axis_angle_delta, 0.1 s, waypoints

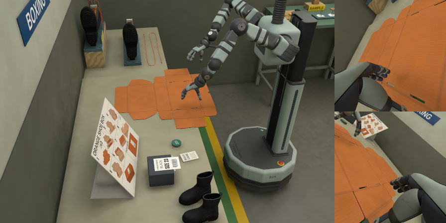R 476 -216 885, 27 24 -93, 86 38 35, 81, tips 13 -11 103, 18 89 104, 3 89 105, -11 90 102. L 571 176 854, -6 3 -100, -87 49 7, 81, tips 13 11 103, 18 -89 104, 4 -90 105, -11 -90 102. Base. Camera 885 1722 1890, -9 -81 -58, -99 12 -1

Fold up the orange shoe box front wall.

right position: -2.4 4.0 -0.2; rotation: 0.31 -0.68 0.67 22.3; thumb: 0.0 0.0 0.0; index: 0.0 0.0 0.0; middle: 0.0 0.0 0.0
left position: 3.3 -6.5 -1.5; rotation: -0.06 -0.10 -0.99 17.7; thumb: 0.0 0.0 0.0; index: 0.0 -0.1 0.0; middle: 0.0 0.0 0.0
base: 0.1 0.0 0.0
